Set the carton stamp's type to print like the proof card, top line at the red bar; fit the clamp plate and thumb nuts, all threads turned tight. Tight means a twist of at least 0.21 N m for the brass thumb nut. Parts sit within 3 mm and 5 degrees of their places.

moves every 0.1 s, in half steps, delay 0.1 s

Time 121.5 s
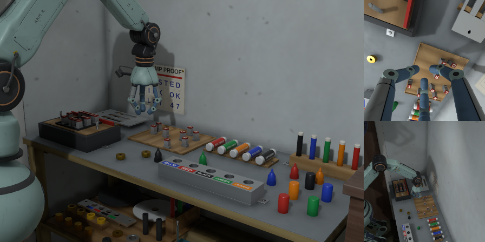C517 R474600614497600502573501569025t500479647i518510647m482510646e430487559

R631504494499470497500
R618508493499476497500
R596524494499480497500
R571546498499484497500
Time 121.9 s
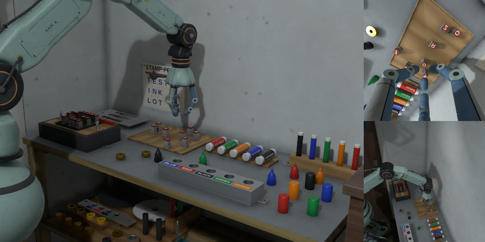C517 R502600612498600501556500583025t500479647i518510647m482510646e444499562

R545554499499490497500
R519548500
R504534500
hold
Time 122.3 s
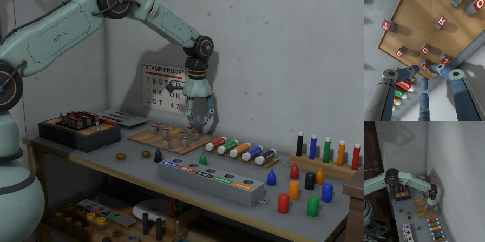C517 R513611612499600500550501587025t500479647i518510647m482510646e452511564

hold
hold
R499510502
R499522502
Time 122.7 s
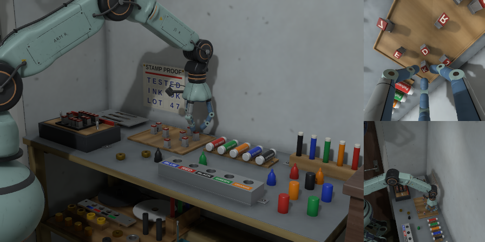C517 R513612612500600500550500587025t500479647i518510647m482510646e452511565

R499524502
R500520500
R500512500
R500508500
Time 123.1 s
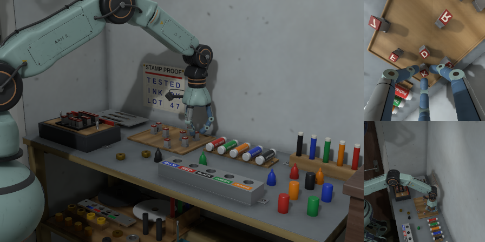C517 R513617612500600500550500587025t500479647i518510647m482510646e453514565

hold
Rt500505500i496498500m503498500
hold
Rt500505500i496498500m503498500
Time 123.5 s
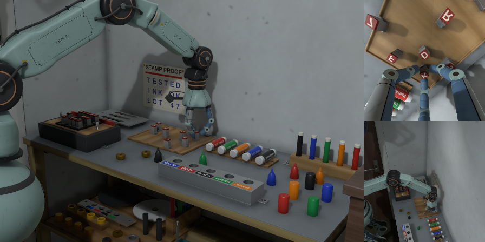C517 R513618612500600500550500587024t500480647i518510647m483510646e453514566

Rt500505500i495498500m504498500
Rt500500499i496498500m499500500
Rt500499500i496497500
R500500500t500504499i498498499m503498499
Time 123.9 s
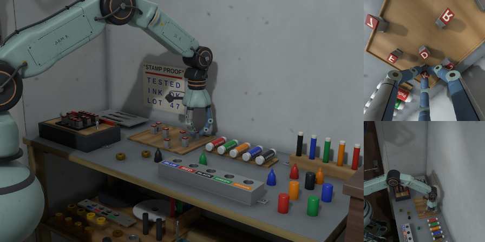C517 R513618612500600500550500587016t500484647i513508647m485509647e453514566

Rt500508497i493496496m509495496
Rt500510496i491495494m512493495
hold
hold
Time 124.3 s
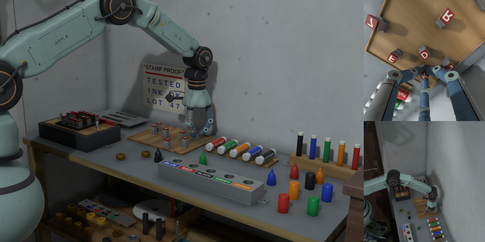C517 R513618612500600500550500587013t500486646i511506646m485509647e453514566

hold
R487474499500498500500
R469446500500496500500
R447418503499494497500
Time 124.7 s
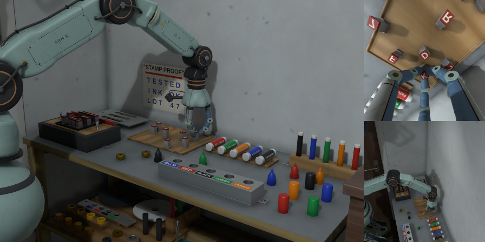C517 R512616612500600500549500587013t500486647i510506646m485509647e452512565

R425408502499492497500
R400424504498490499500t500509496i492496496m511492494
R384454503498488499500t500510495i491495495m512492493
R371480505498486499500t500511495i489495494m513491492
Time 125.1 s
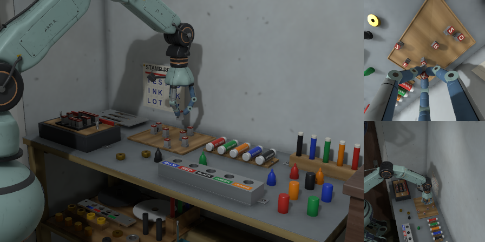C517 R496599613502600500544499590013t500486646i510506646m485509647e440495561

R361494503497486501500i489494494m514490492
R354498504497484501500
R350500506498484499500
R351500504498484499500
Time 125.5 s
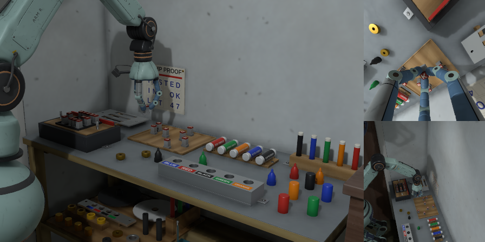C517 R467596613503600499534500594012t500486646i510506646m486509646e424482557

R358500504498486499500
R370500504500486500500
R381500504499488502500
R397500504497490501500
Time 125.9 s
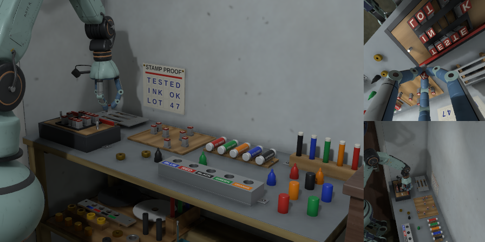C517 R436596614506600499523500597012t500486646i510506646m486509646e411476554

R415502503497492501500
R442502503499494502500
R467506501t500510495i492496495m512491493
R486520501t500509496i493497496m510492494
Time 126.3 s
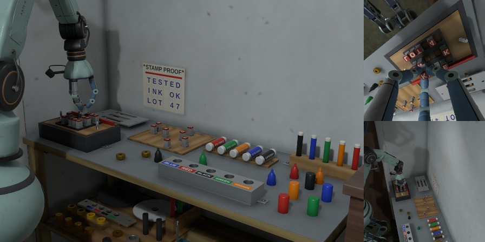C517 R418596615506600498517501599012t500486646i510506646m486509646e405474554

R496530500t500508496i494497497
R500530500
R500524500500498500500
R500514500
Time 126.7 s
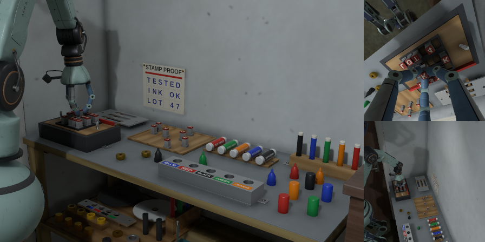C517 R416602615506600497517502599013t500486646i510506646m486509646e406476557

hold
hold
hold
R502500501
R502500501502498501500
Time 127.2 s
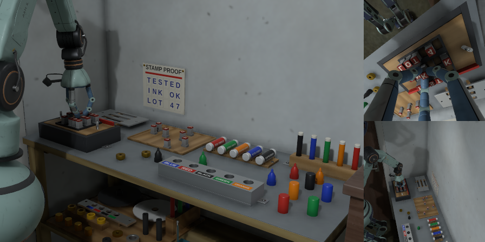C517 R416603615506600498516501599013t500486646i510506646m486509646e406477558

R500502500
R500504500
R500506500
R500506500
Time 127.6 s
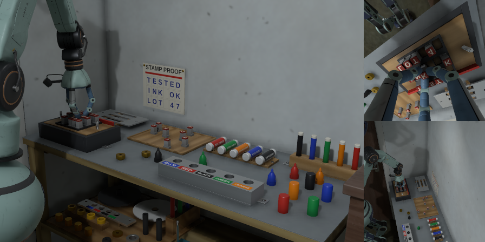C517 R416604615505600498515501599013t500486646i510506646m486509646e406477558

R500506500
R500506500
R500506500
hold
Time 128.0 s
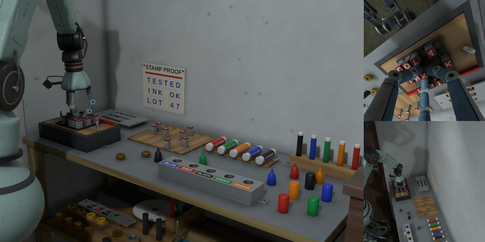C517 R416605615505600498515501599013t500486646i510506646m486509646e406477559

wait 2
Rt500504498i497499499m505496497
Rt500499500i499500500m501500500
Rt500498500i502501500m498501500
Rt500496500i504502500m497502500
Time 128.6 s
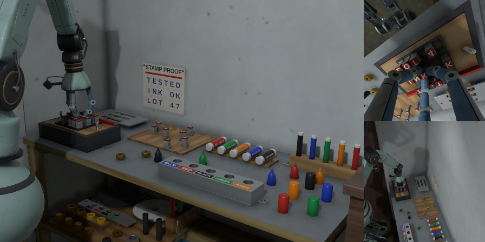C517 R416606615505600498515501599014t500485647i511506646m485510647e406477560

Rt500496500i504503500m496502500
hold
Ri502501500m497502500
hold
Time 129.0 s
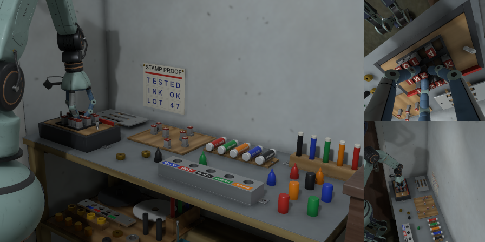C517 R416605615505600498515501599022t500481647i514509646m482511647e406477560

hold
hold
R500496500
R500486500
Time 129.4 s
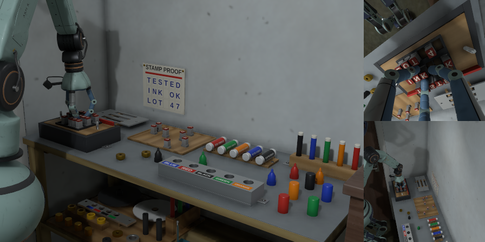C517 R416606615505600498515501599024t500481647i515509646m480512646e406477560

R502478501t500499500i501501500m501499500
R504474500499498502500i502501500m502498500
R519480507499492502500t500499500
R541490513499482502500
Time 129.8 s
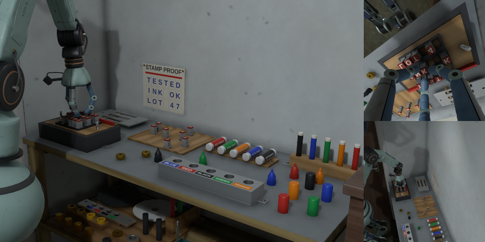C517 R417601615505600498515501599025t500480647i516510646m481512646e406476557

R568498522499472502500i501501501
R591500531499462502500
R610500538499452502500
R624500541499446502500
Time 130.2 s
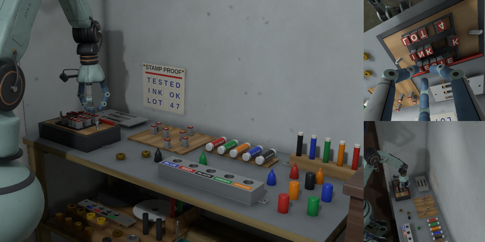C517 R430600619504600499495502600025t500479647i518511647m482511646e411478559

R631502543501442503500
R631502543501442503500
R625504540501446503500
R613508537502450501500
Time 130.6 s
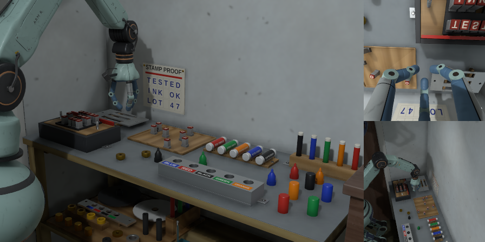C517 R457600629501600499455501589026t500479647i518511647m482511646e423488567

R591524531500458500500
R570546523500468500500
R546556516501480498500
R519548507
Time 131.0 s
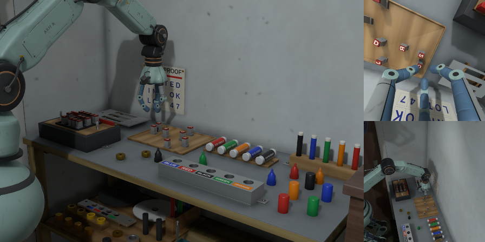C517 R478605635499600499429500570026t500479647i518511647m482511646e434502574

R503532502501498498500
hold
R500504500
hold
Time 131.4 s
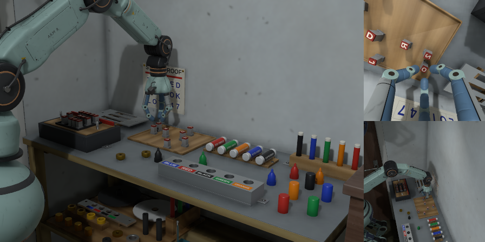C517 R481612636500600500426500568026t500479647i518511647m482511646e437507576

hold
R498510499
R498520499500498500500
R499522502
R499518502
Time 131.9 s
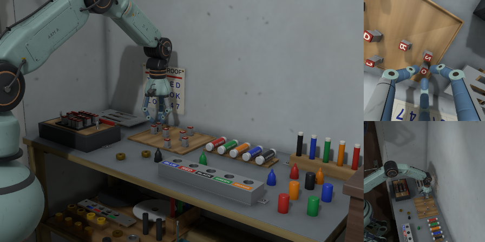C517 R481615636500600500426500567026t500479647i518511647m482511646e437508576

R500514500
hold
hold
R500500500t500505500i495497500m504498500
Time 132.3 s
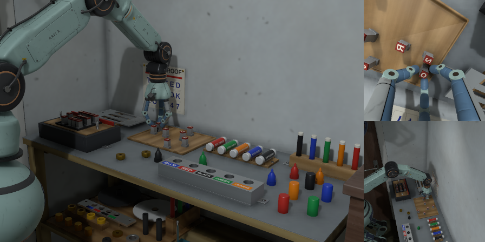C517 R481618636500600500426500567026t500479647i518511647m482511646e438509577

hold
Rt500505500i495497500m504497500
Rt500505500i495496499m504497500
Rt500501500i498498499m501499500
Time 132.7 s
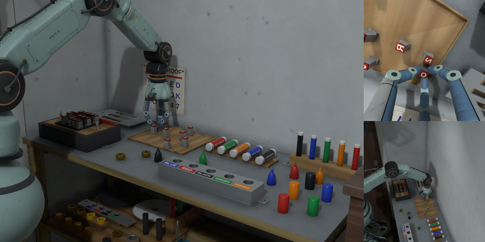C517 R481618636500600500426500567017t500484647i514509647m485509647e438509577

Rt500505497i493496496m506497497
Rt500509495i488493493m511494493
Rt500511494i485492491m514492491
Ri486492492m513493492
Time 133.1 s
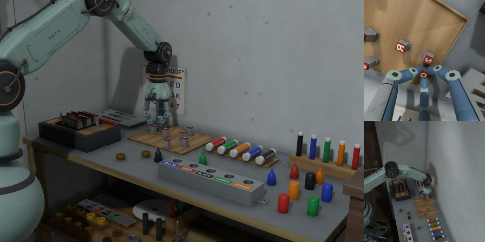C517 R481618636500600500426500567014t500486646i513507647m486508646e438509577

Rm513493493
hold
hold
R488474497
R471446494
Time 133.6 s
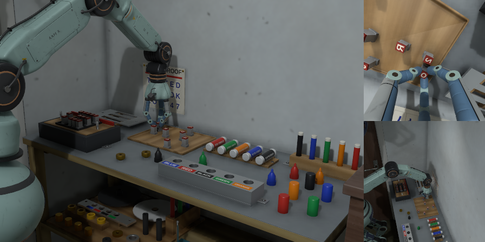C517 R481617636500600500426500567014t500486646i513507646m486508646e438509577

R449418488502498501500
R429408483501496503500
R407426480501496503500
R393454476501496503500
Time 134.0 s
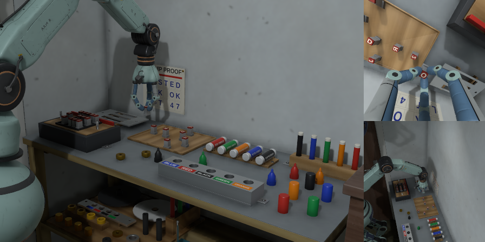C517 R468600633500600501425499566014t500486646i513507646m486508646e430496571

R383480475501496503500
R376494473500496504500
R375500472500496504500
R379500472500496504500
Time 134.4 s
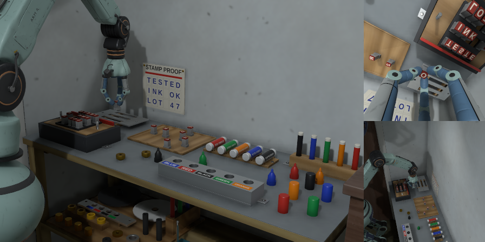C517 R442596628498600502423498564014t500486646i513507646m486508646e418483563

R384500473500496504500
R395500477501496503500
R411500482501496503500
R432500485
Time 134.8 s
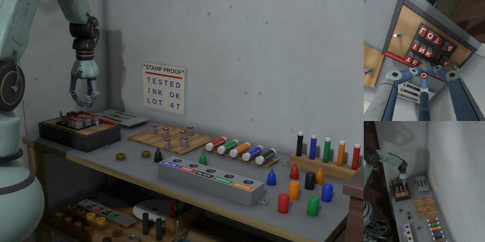C517 R418596622497600502421496561014t500486646i513507646m486508646e408477558

R455504490
R475508495501498503500
R491518499
R498528499i486493492m514494493
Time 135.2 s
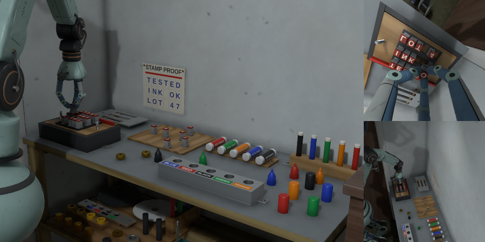C517 R410598620496600502420495560014t500486646i513507646m486508646e405475556

R500528500
R500524500
R500514500
hold
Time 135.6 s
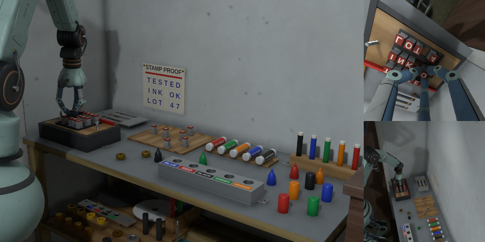C517 R410603620495600502420495560014t500486646i513507646m486508646e406477560

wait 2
R501500498
hold
R501502498
R498504499
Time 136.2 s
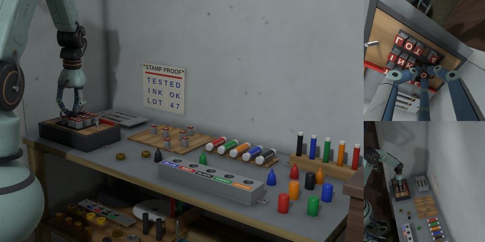C517 R410604620495600502420495560014t500486646i513507646m486508646e406478560

R500506500500502500500
R500508500
R500508500
R500506500t500509496i485494492
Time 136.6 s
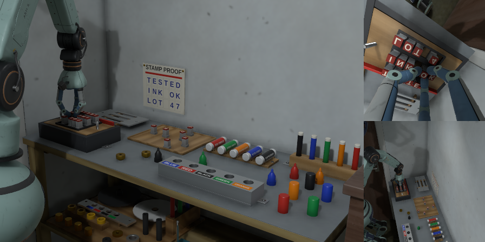C517 R410605620495600502421495561014t500486646i513507646m486508646e406478561

R500504500
hold
hold
hold
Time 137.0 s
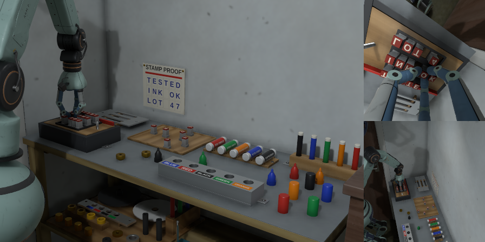C517 R410606620495600502421495561014t500486646i512508646m486508646e406478561

Rt500505498i493497497m507497497
Rt500499500i499500500m501500500
Rt500498500i502501500m498501500
Rt500496500i503502500m497502500
Rt500496500m497502500
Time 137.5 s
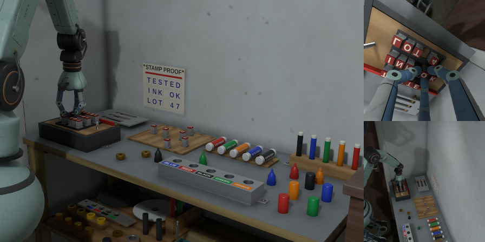C517 R410606620495600502421495561017t500485646i514509647m485509647e406478561

Rt500497500i502501500m498501500
Ri502501500m500500499
Rm501499500
hold
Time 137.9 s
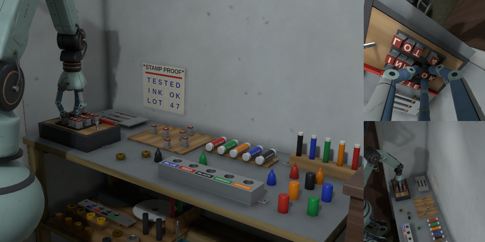C517 R410606620495600502421495561023t500481646i516510647m482511646e406478561

hold
R500494500
R500486500
R503480499t500499500i501500500m499500500
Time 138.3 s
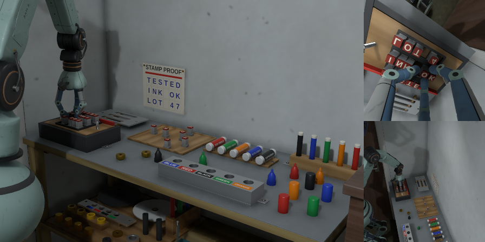C517 R410605620495600502421495561023t500481646i517511647m483510646e406478561

R507474500500502500500m499501500
R522478499500508500500t500499500
R543490498500518500500t500499500
R569498494497528501500m499500500
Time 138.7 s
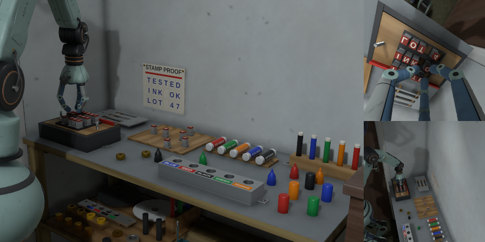C517 R413600620495600503424495564025t500480646i518511647m483510646e406476558

R588500492496536500500
R607500492497544498500
R620500490497548498500
R630500489497552498500
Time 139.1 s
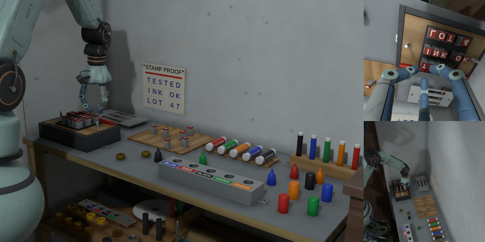C517 R433600618496600502445496584026t500479646i518511647m482510646e413478558

R640500488497556498500
R642500489498558496500
R642502489498558496500
R634502489498556496500
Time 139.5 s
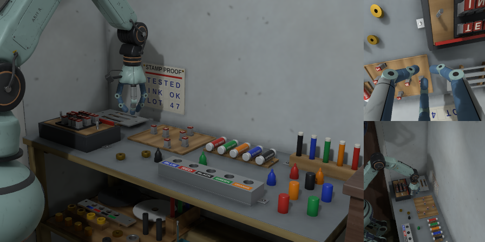C517 R464600615497600501484499599026t500479646i518511647m482510646e424483559

R629502490498554496500
R617504491499548497500
R603508491499542497500
R581522492500534496500
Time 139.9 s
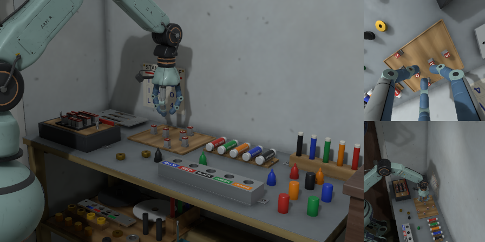C517 R491600613498600500523500597026t500479646i518511647m482510646e437492561

R560544496499524497500
R536554498499514497500
R517550499
R503532499501502498500
